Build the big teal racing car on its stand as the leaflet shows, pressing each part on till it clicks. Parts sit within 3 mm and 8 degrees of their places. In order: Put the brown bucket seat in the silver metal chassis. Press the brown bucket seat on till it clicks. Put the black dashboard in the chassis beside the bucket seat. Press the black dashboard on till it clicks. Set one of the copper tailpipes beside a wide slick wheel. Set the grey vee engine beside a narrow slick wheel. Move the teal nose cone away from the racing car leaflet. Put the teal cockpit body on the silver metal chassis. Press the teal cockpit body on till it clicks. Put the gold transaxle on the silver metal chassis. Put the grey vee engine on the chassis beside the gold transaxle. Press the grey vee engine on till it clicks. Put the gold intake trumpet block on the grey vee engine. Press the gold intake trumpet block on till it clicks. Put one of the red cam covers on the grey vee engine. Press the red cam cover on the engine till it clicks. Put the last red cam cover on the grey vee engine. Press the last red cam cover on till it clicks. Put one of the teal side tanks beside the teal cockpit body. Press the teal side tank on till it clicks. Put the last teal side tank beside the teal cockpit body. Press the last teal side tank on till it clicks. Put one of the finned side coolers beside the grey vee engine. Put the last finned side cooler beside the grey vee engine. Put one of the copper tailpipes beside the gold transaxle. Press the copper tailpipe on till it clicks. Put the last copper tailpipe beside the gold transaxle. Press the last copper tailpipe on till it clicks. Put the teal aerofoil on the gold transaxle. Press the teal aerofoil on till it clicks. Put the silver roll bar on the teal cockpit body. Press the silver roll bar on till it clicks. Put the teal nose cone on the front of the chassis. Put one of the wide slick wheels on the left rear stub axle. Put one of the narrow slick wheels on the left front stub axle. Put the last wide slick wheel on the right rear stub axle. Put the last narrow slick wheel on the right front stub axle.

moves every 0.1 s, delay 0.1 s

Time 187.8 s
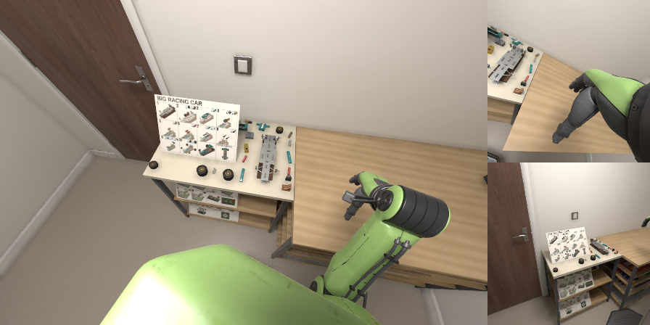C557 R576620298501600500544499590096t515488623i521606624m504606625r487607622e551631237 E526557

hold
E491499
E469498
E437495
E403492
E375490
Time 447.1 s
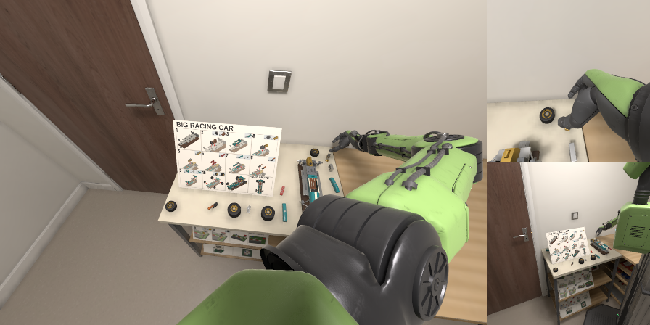C552 R605653394455586523545500589032t515514625i515579625m506544574r490540566e600570305 E462552

R500513501e499514503
hold
hold
hold
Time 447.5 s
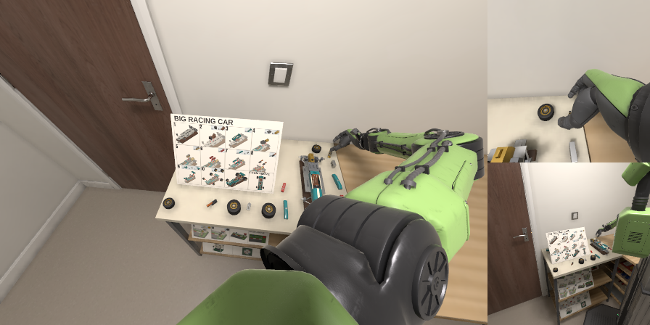C552 R605652395455586522545500589032t515514625i515579625m506544574r490540566e600569306 E462552

hold
hold
R504501499
R507501497
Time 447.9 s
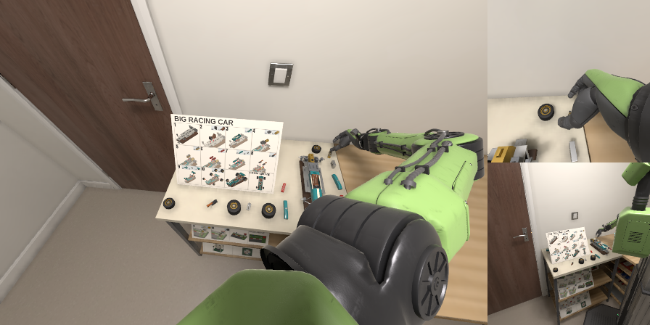C552 R605652395455586522545500589032t515514625i515579625m506544574r490540566e600569305 E462552

R506501497
hold
hold
hold
R500502500
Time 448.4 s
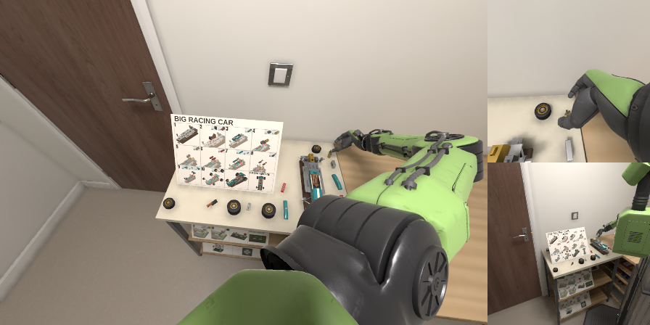C552 R607653394455586522545500589032t515514625i515579625m506544574r490540566e600569305 E462552

R500509500e500509500
R500518500e500518500
R500524501e500524499
R500526501e500525499
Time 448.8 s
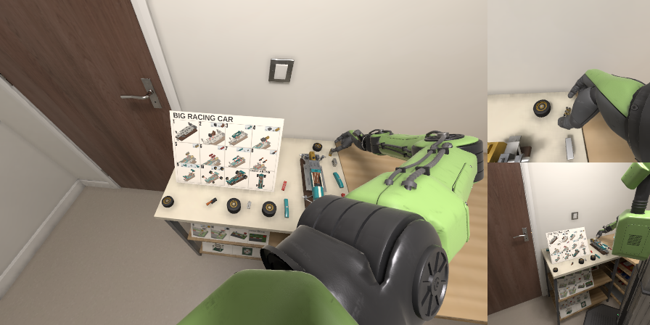C552 R607653394455586522545500589032t515514625i515579625m506544574r490540566e600569305 E462552

R500523501e500523500
R500517500e500517501
hold
hold
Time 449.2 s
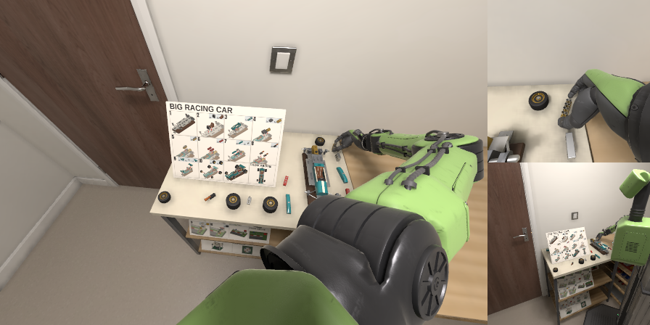C552 R607652394455586522545501589032t515514625i515579625m506544574r490540566e600569305 E462552

hold
hold
R500501500
Rt500505500i500496500
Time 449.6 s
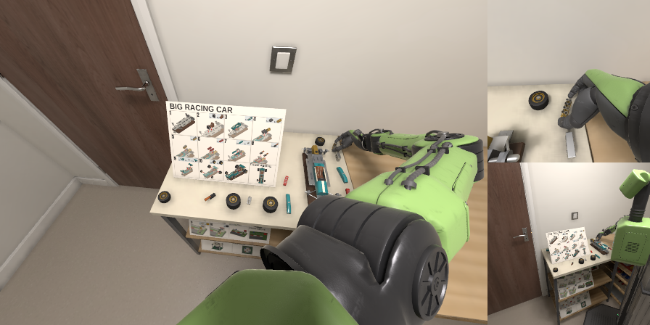C552 R607653394455586522545500589032t515514625i515579625m506544574r490540566e600569305 E462552

Rt500506500i500495500
Rt500506500i500495500
Rt500505500i500495500
Rt500504500i500495500
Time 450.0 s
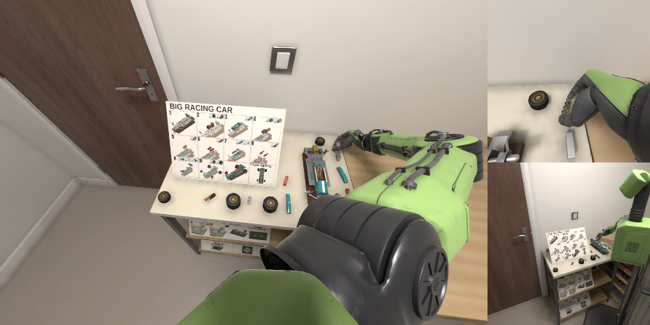C552 R607653394455586522545500589023t515520625i515574625m506543574r490540566e600569305 E462552

Rt500504500i500495500
Rt500501500i500498500
Rt500507498i501493498m500500499r500500499
Rm500500497r500500497
Rt500509498i501491498
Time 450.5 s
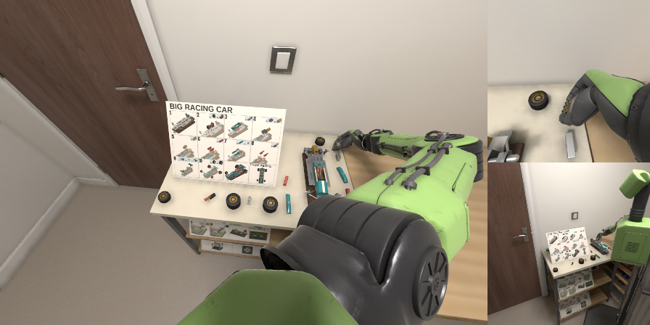C552 R607653394455586522545500589020t515522624i515571625m506543573r490540565e600569305 E462552

Rt500510499m500500497r500500497
Ri501491499m500500497r500500497
Rt501510498m500500497
R500499500i501490498m500500497r500500497
R500495500t501509498m500500497r500501497e500494500
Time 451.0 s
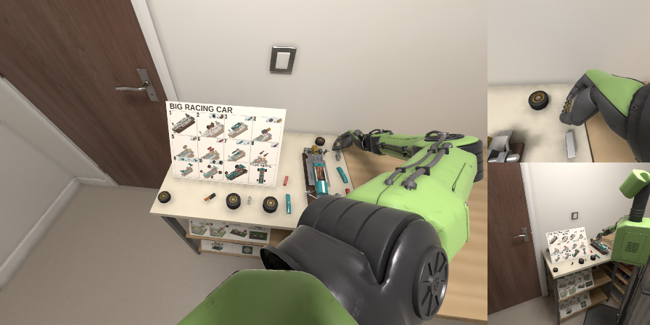C552 R607653394455586522545500589019t515524625i516571625m506544569r490540561e600569305 E462552

R500488500e500487500
R499481500m500500497r500501498e500481500
R499481499e500481499
R499488499m500501498r500501498e500487499
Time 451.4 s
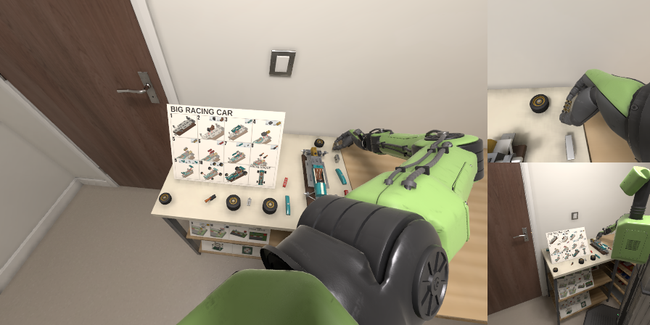C552 R607652394455586522545500589019t515523624i515571625m506544565r490541558e600568305 E462552

hold
hold
hold
hold
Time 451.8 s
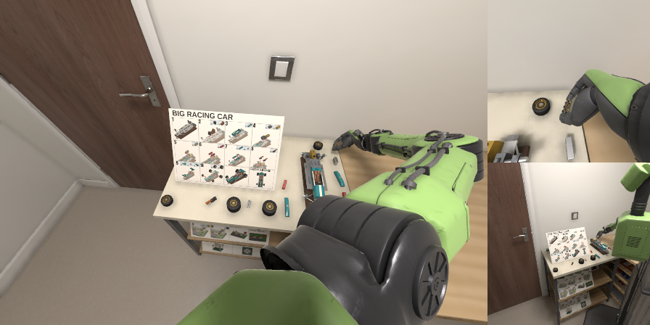C552 R607653394455586522545501589019t515523624i515571625m506544564r490542556e600569305 E462552

hold
B496500496
B483500483
B467501466
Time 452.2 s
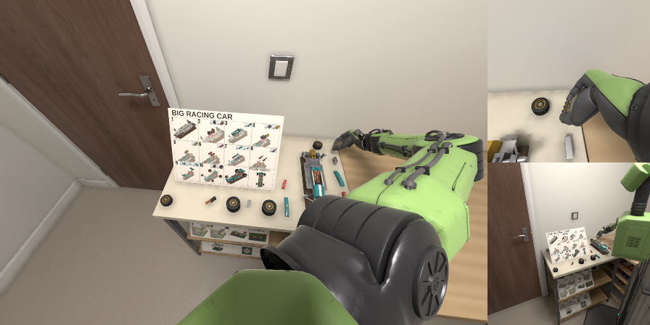C552 R607653393455587522545501589019t515523624i515571625m506544564r490542556e601569304 E462552

R505499495t502510498i501490498m500501499r500501500 B455502451
R506498494501501500500 B451502447
Rt501509498i501491498 B456502454
B469501468
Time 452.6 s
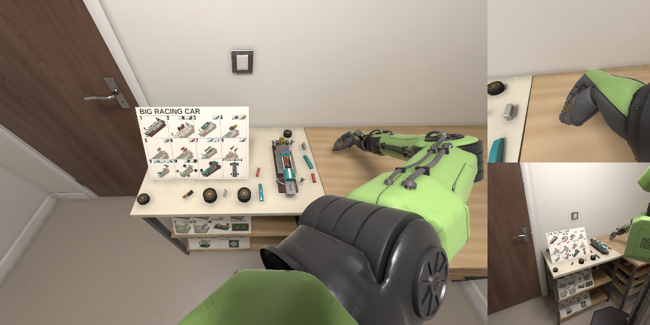C551 R607653394455586523546500589020t516523624i515571625m506545563r490543556e598570306 E462552

hold
R495500505t500511498i501490498
hold
Rt500510498i500491498
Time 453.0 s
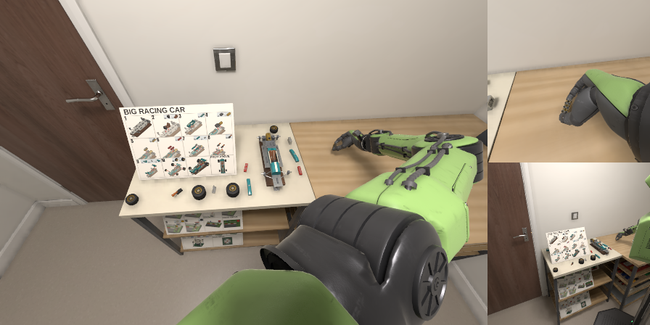C552 R607653394456587523546500589020t516523624i515571625m506545563r490543556e600569304 E462552

hold
hold
hold
hold
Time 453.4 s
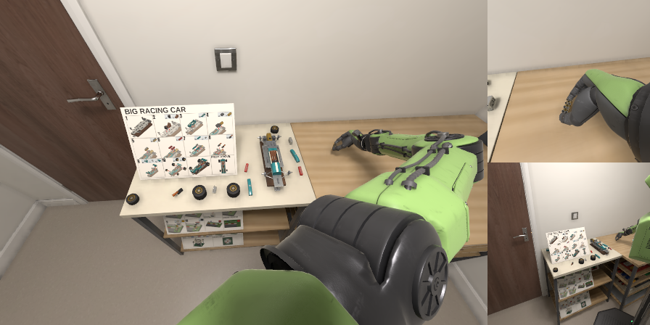C552 R607653394456587523546500589020t516523624i514571625m506545563r490543556e600569305 E462552

hold
R500500499
hold
R493498503500499500500
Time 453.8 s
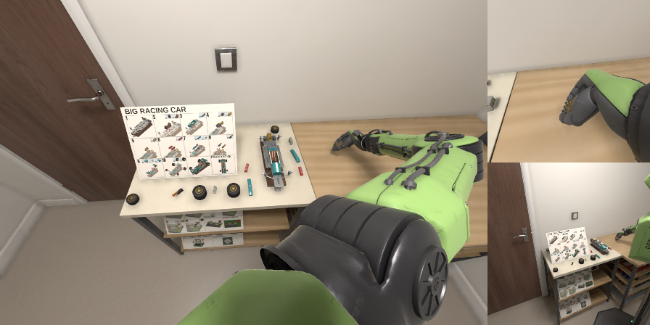C552 R607653394456587523546500589020t516523624i514571625m506545563r490543556e600569305 E462552

R484495507500497500500
R471492510501494500500
R461490512501492500500
R454488513501491500500
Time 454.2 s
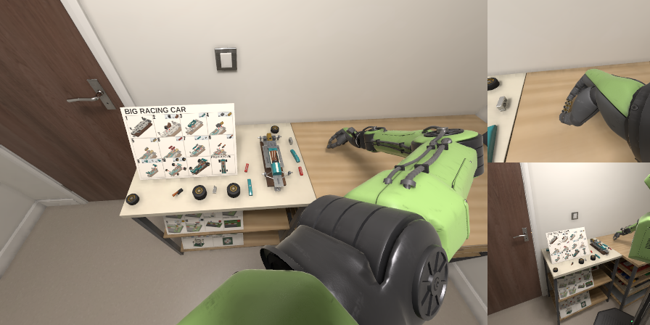C552 R596650398454586520539499592020t516523624i514571625m506545563r490543556e599566308 E462552

R452488510500491500500
R451488508500491500500
R451488505500490500500
R451489502501490500500t499510498i502491498
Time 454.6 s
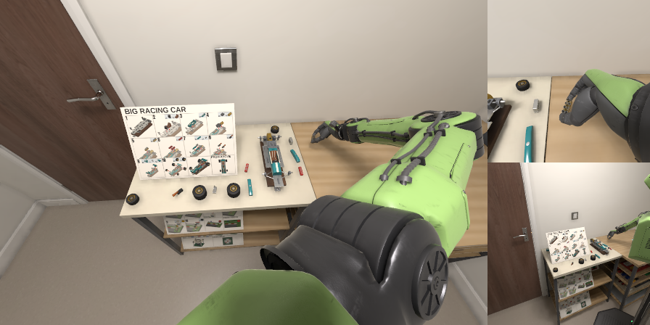C552 R576645401452587514526499596020t516523624i514571625m506545563r490543556e596560313 E462552

R451489499500490500500i502490498
R451489497500490500500i502491498
R451489494500490500500
R452490491500490500500t501510498i501490498
